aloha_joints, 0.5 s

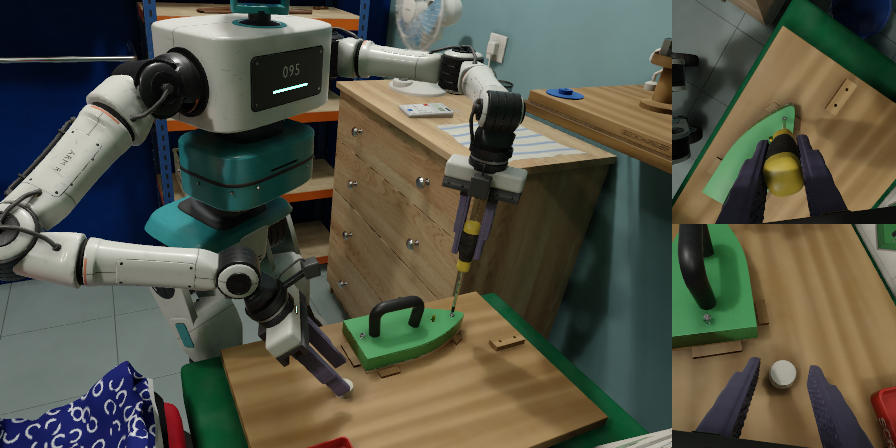R joints 14 63 -42 120 -130 45 7, 441 -209 768, 47 40 -79, 65 -76 0, 51. L joints 92 17 -90 76 -88 91 159, 524 67 918, 0 0 -100, 98 18 -1, 29. Torso joints 340. Base. Camera 762 -738 1395, -48 73 -49, 81 58 7
[1.599, 0.300, -1.574, 1.324, -1.541, 1.583, 2.774, 0.23, 0.242, 1.104, -0.732, 2.094, -2.271, 0.778, 0.119, 0.40, 0.340, 0.000, 0.000, 0.000]

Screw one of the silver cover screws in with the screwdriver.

[1.580, 0.297, -1.577, 1.321, -1.559, 1.570, 2.052, 0.00, 0.243, 1.103, -0.733, 2.093, -2.270, 0.779, 0.118, 0.40, 0.340, 0.000, 0.000, 0.000]
